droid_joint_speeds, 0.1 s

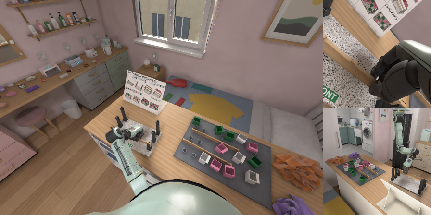R joints -55 13 96 -38 -93 49, 475 349 98, 3 -17 -99, 100 -8 4, 2, tips 19 45 149, 31 66 149, 8 66 149, -14 52 67. Torso joints 773. Base. Camera 104 28 904, 64 24 -73, 35 -94 0

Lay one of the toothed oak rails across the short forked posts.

[0.00, -0.01, 0.01, 0.00, -0.01, 0.00, 0.97, 0.000, 0.000, 0.000, 0.001, 0.021, 0.001, -0.002, 0.022, 0.001, 0.000, 0.000, 0.000, 0.000, 0.000, 0.000, 0.00]
